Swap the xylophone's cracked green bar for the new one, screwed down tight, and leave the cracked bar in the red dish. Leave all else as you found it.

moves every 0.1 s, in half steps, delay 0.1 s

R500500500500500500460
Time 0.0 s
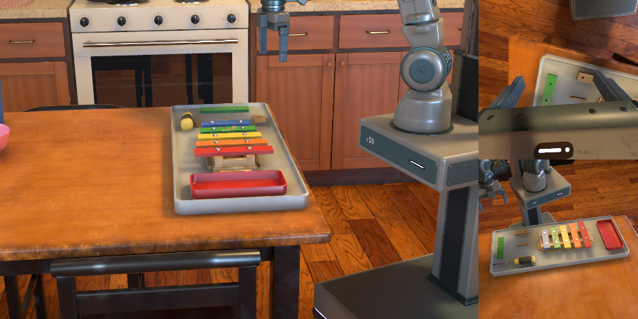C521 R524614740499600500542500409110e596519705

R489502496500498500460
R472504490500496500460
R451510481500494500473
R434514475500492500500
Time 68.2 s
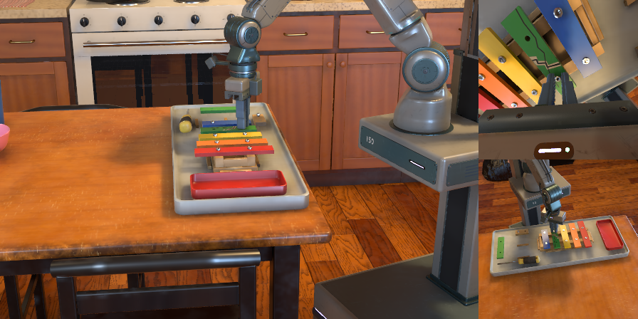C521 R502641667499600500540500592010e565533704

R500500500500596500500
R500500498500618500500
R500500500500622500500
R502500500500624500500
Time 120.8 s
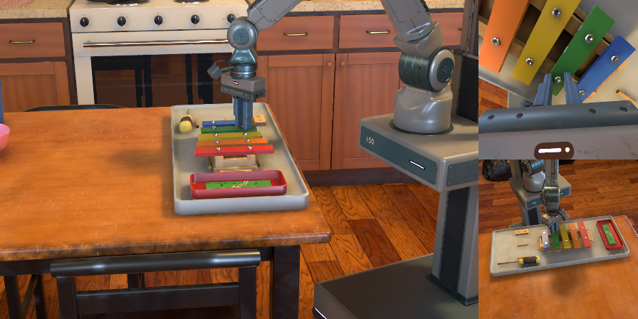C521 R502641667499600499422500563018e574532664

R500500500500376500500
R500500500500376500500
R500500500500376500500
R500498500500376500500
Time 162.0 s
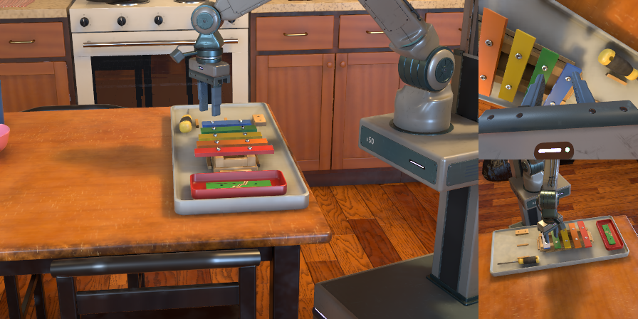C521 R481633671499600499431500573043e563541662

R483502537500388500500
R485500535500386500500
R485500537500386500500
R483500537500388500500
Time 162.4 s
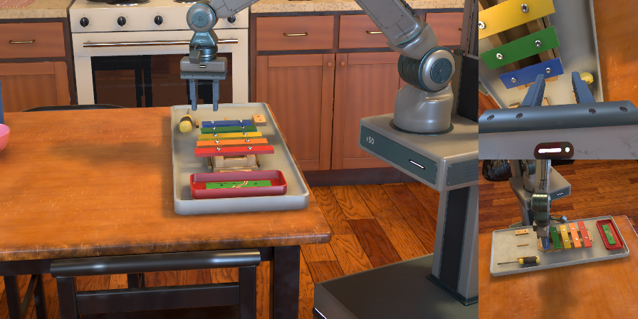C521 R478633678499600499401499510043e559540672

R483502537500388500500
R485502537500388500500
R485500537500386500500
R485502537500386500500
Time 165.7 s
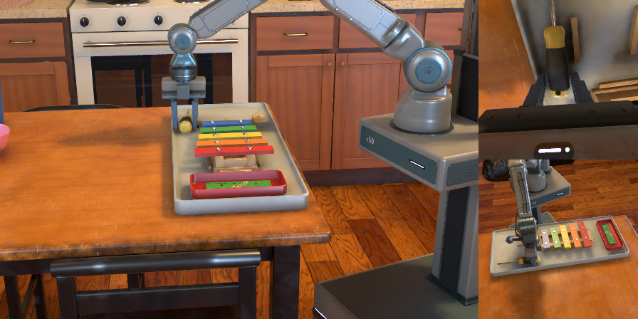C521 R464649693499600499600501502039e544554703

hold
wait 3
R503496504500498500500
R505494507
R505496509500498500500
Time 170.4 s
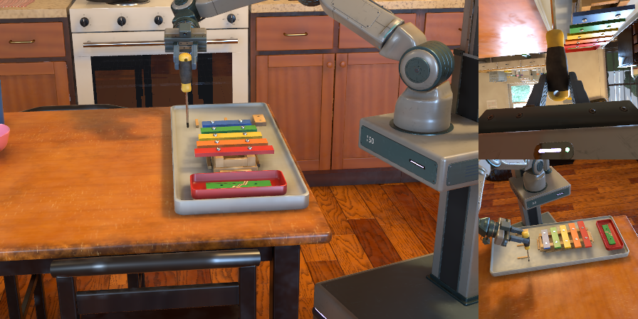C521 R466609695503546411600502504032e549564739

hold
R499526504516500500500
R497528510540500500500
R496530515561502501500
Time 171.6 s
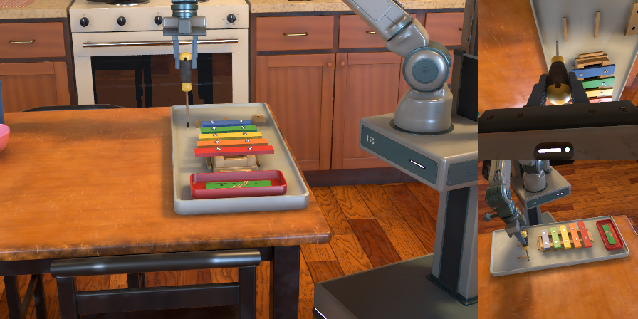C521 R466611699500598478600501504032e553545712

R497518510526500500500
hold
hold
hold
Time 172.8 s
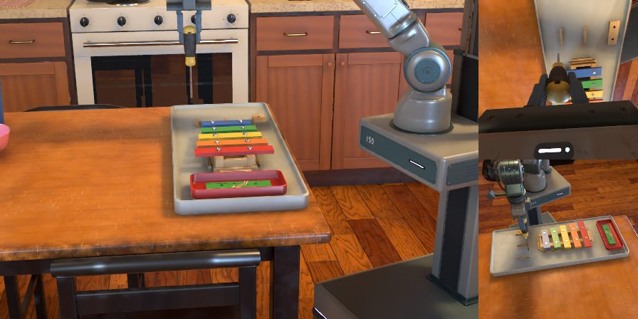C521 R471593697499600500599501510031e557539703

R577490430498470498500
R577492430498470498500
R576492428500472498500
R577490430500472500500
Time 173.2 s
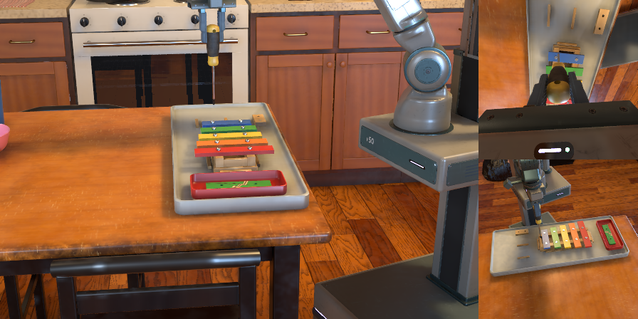C521 R486591682499600499595501531031e571529699

R571492435498472500500
R562494442498476498500
R543504459500484498500
R525514476500490500500
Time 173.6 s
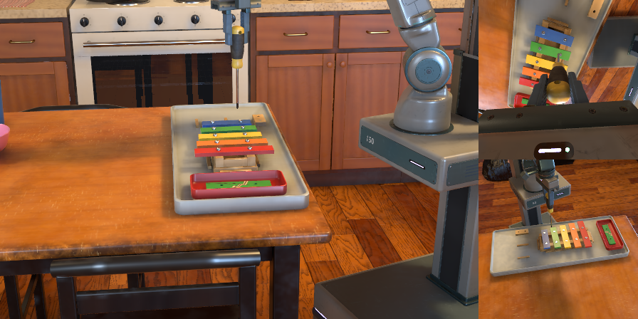C521 R500589669500600498588501548031e583522696

R509514491
hold
hold
hold
R500510500500456500500
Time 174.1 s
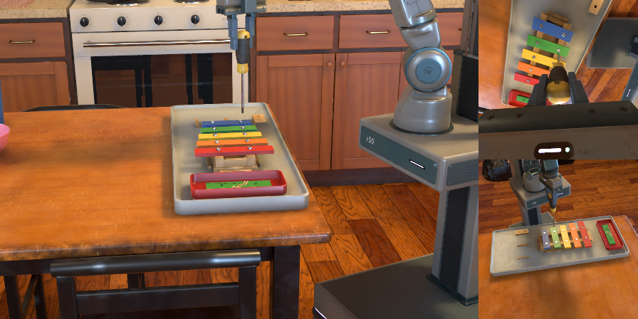C521 R502592667500600498586501551031e585521695

R498520498500414500500
R496528499500400500500
R496530499500410500500
R498528500500444500500
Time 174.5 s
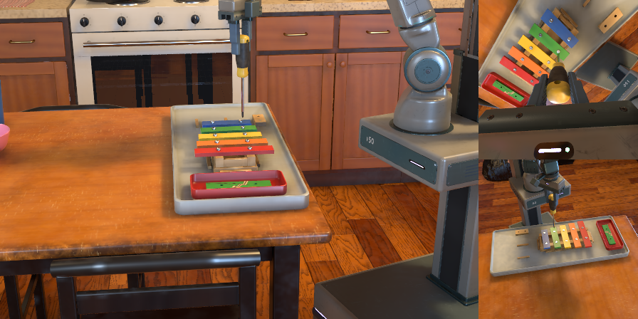C521 R502594667500600498561501580031e583522696

R500524500500478500500
R502522500
R500518500
R500512500
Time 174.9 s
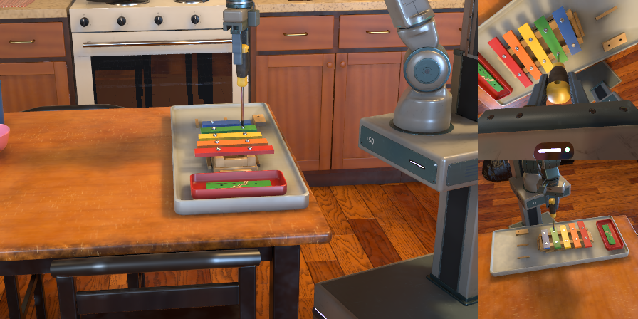C521 R501601667501600499530501595031e581523697

R500512500500502500500
R500512500500516500500
R500512502500530500500
R498512502500538498500
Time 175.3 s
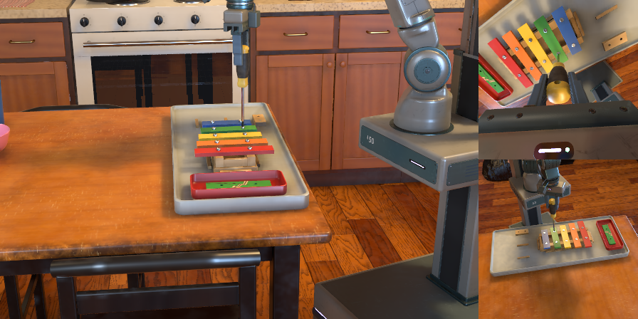C521 R502601667500600499534501594031e582523697

R500512502500540500500
R500510500502540500500
R500510502500542500500
R500510502500550498500
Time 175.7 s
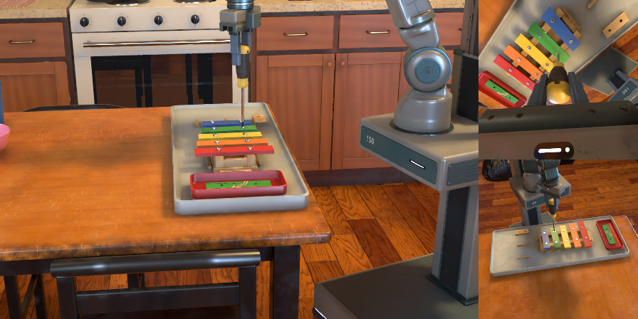C521 R502601667500600498555501583031e582523696

R500510502500560500500
R502510502502564500500
R502510502500566500500
R502510502500566500500
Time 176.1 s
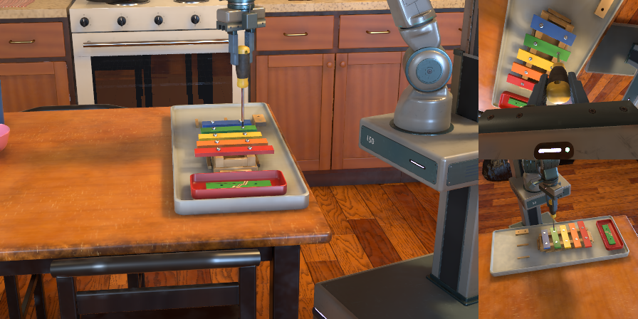C521 R502601668500600498582501558031e583522695

R502510502500562500500
R500510500500540498500
R500510500500518498500
hold
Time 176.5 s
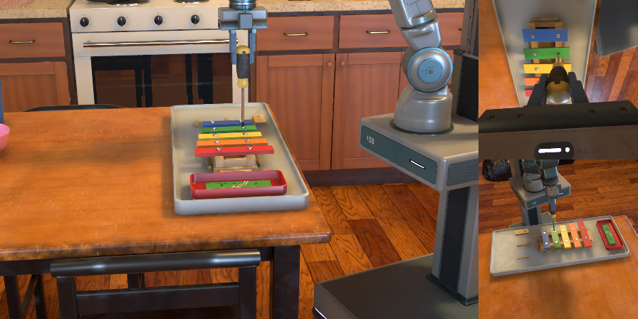C521 R502601668499600498599502517031e584522693

hold
R500510500500524500500
R500510500500546500500
R502510500500556500500
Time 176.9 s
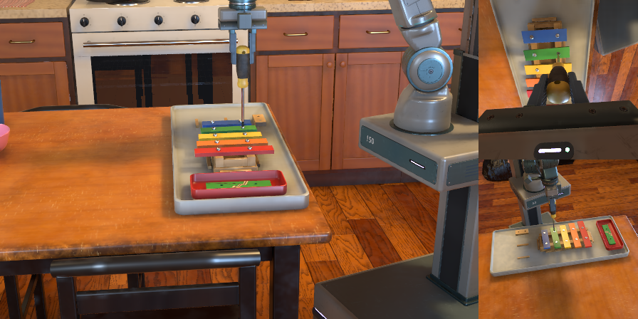C521 R502601668499600498599501514031e585522693

R502510500500556500500
R500510500500558498500
R500510500500556498500
R500510500500538500500
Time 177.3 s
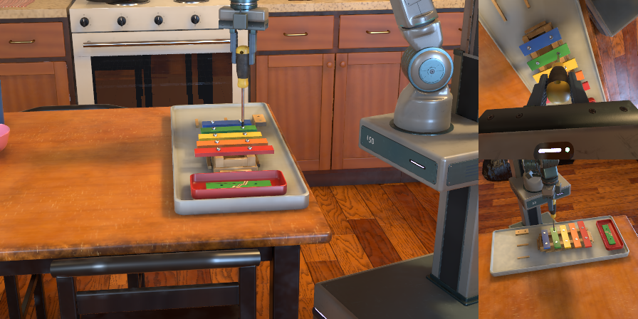C521 R503601668498600498596501472031e585521692

hold
hold
hold
R498500500500498500500
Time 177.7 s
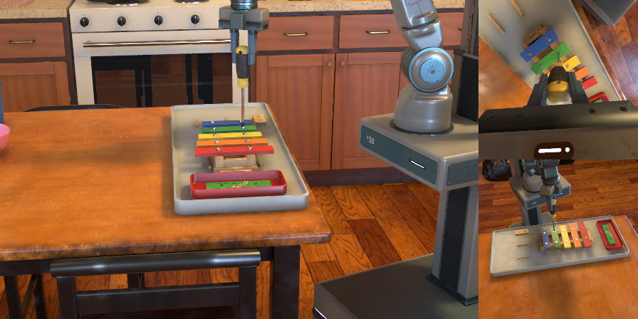C521 R503601668498600498591501459031e586521691

R498490500500490500500
R500478500
R498466500500492500500
R484462498500478500500
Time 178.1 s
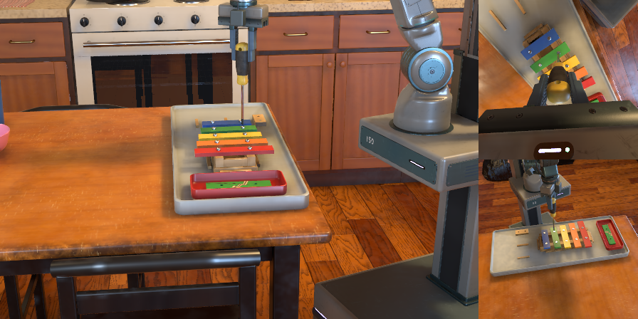C521 R503598668498600498593501463031e586521692

R463466497500454500500
R439476495500422500500
R422486493500402500500
R426496493500410500500
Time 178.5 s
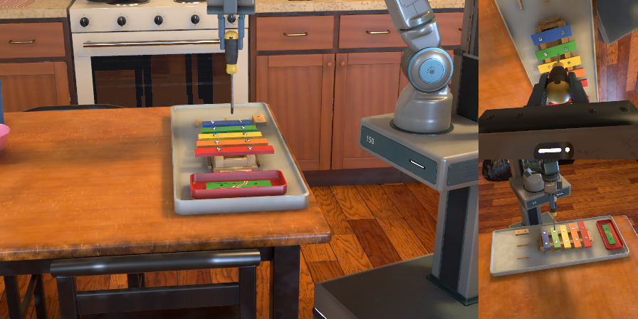C521 R496592667499600498600501495031e580524692

R445498494500432500500e443534510
R473496496500462502500e469520509
hold
hold
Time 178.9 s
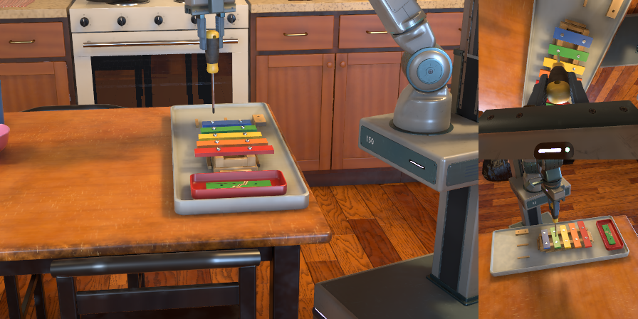C521 R484591666500600498590501543031e568530694

hold
R498516500
R498532500500502500500
R500538500
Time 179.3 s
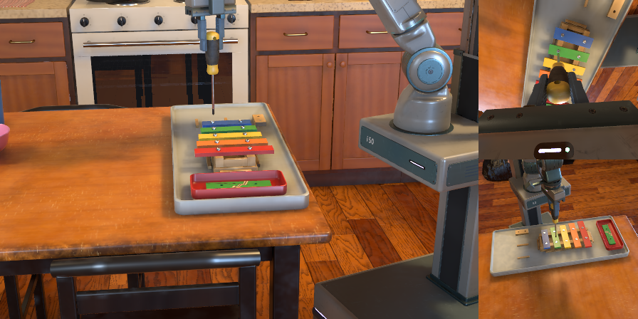C521 R484593666500600498590501544031e568531694

R500534498500502500500
R500526500
R500522500
R502516500
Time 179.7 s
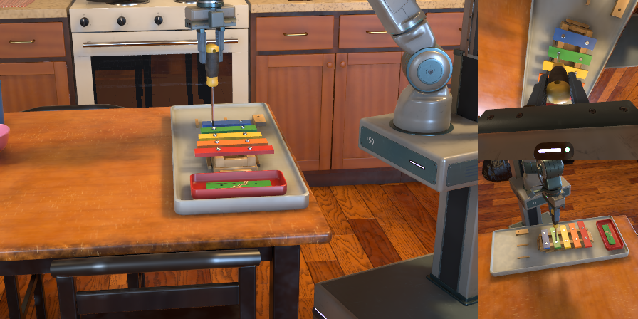C521 R484599666500600498590501543031e567531694

R500514500
hold
R498514500500502500500
R498514500500516500500
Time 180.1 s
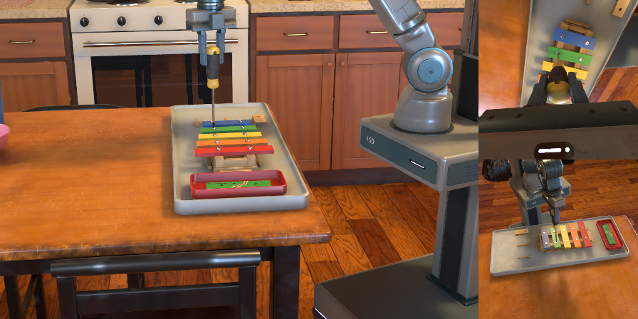C521 R484600666500600498590501543031e567531694

R500514500500530500500
R500514500500538500500
R500514500500538500500
R500514500500538500500
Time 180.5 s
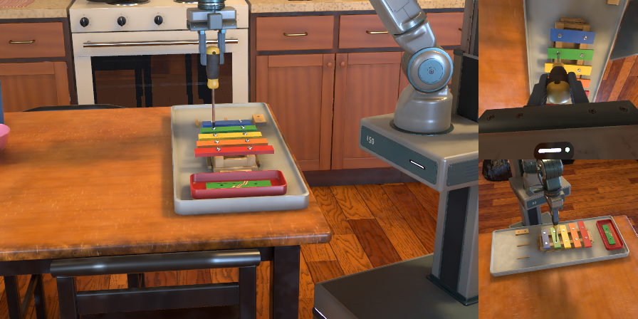C521 R485600666499600498597501523031e567531693

R500514500500542500500
R500512500500550500500
R500512500500560500500
R500512500500564500500
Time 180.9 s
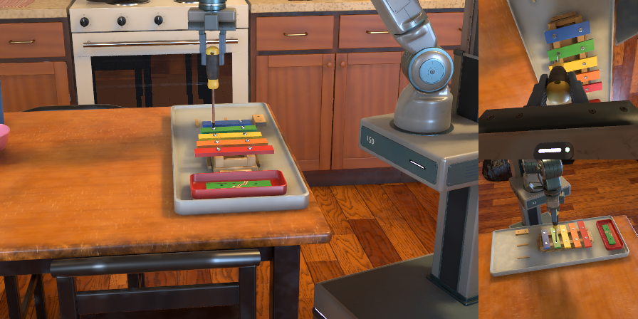C521 R485601666499600498600501491031e568530692

R500512498500566500500
R500512498500566500500
R500512498500564500500
R500512500500542500500
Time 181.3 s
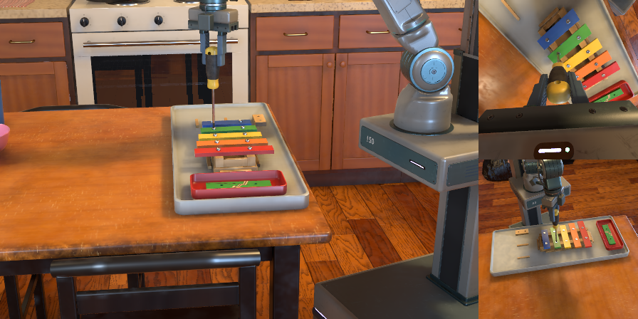C521 R485601666498600499589501453031e570530689

R498512500500520500500
hold
hold
R498504500500496500500
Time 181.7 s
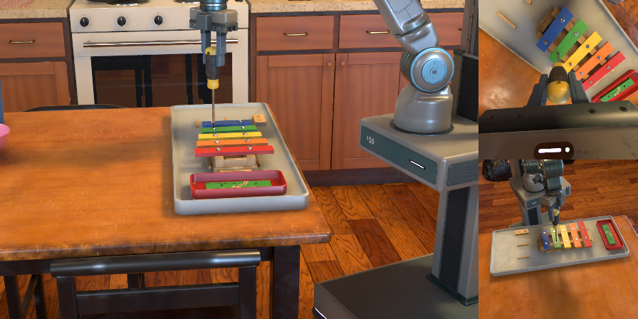C521 R485601666498600499579501439031e570529688

R498494500500490500500
R498480500500490500500
R501466504
R496462513500496500500
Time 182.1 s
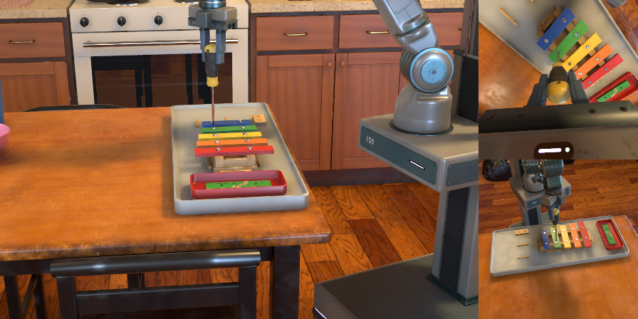C521 R485598666498600499582501443031e570529689

R490468528502492498500
R480482554504484497500
R473494575506480497500
R466500588508476497500
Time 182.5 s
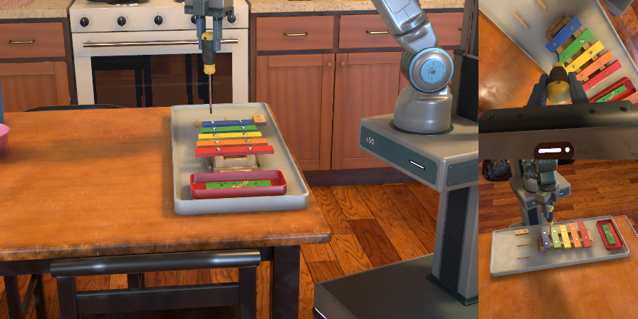C521 R482593673499600500586501450031e569530690

R467502590509474495500
R469502589510474497500
R469502591510474497500
R471502591510474499500
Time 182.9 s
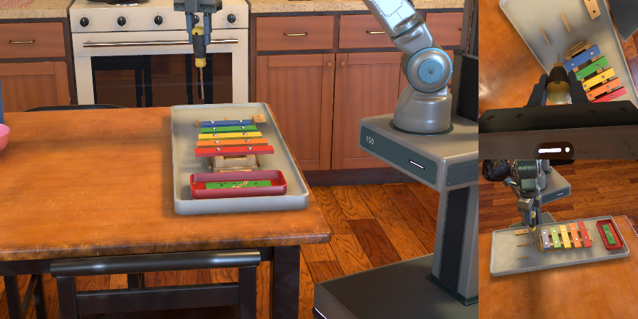C521 R475593692502600507594501466031e562534696

R471504589510474499500
R473502589508476499500
R473504591508476499500
R475506591510474499500
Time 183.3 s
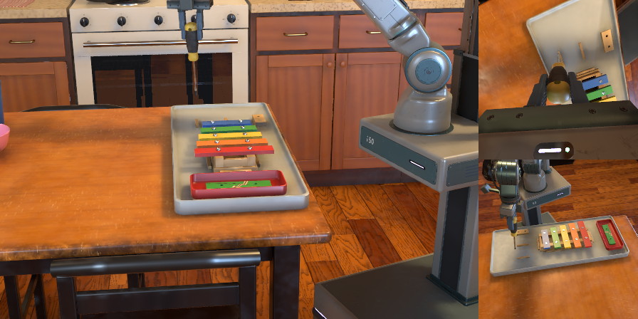C521 R469594711501599513599501484031e557539701

R478510586510474501500
R482530569512478500500
R485552551512484500500
R491568524510490501500
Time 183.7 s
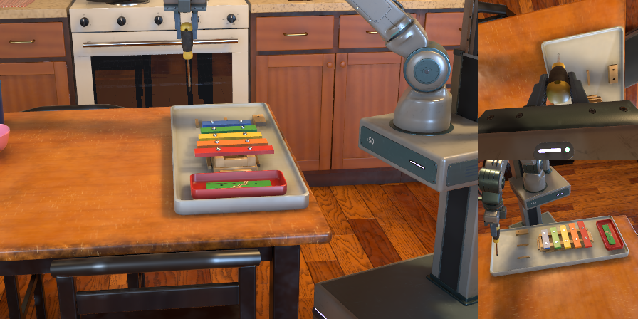C521 R465597726499598520600501500031e553544707

R497568505508496501500
R501554496
R501540494
R501528480496500501500
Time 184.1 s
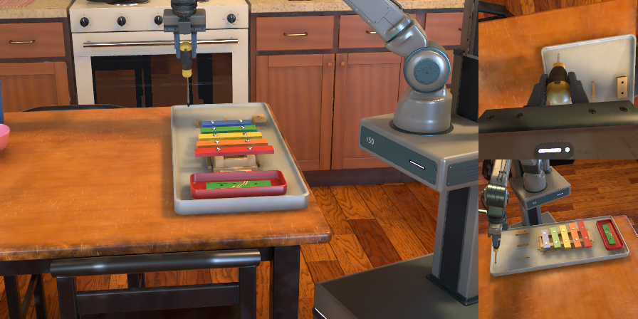C521 R464611729498597526600501504031e552545707

R502522457492500499500
R502530431486500500500
R504542417480500499500
R504554417476500500500
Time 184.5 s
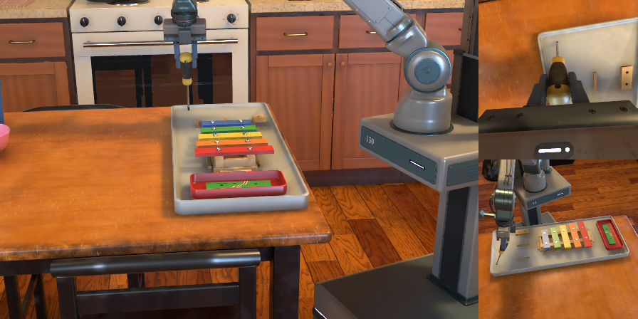C521 R465617719498598520600501504032e552545705

R503562421476500500500
R502570429478500499500
R503576439480500499500
R503580449486500500500
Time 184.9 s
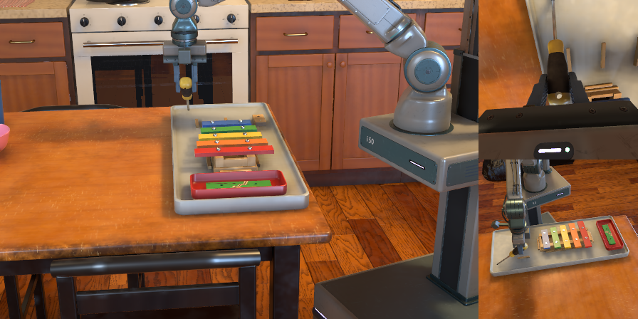C521 R465630704499600505600501504032e550546704

R502580461492500499500
R500572474
R500558484
R501544490
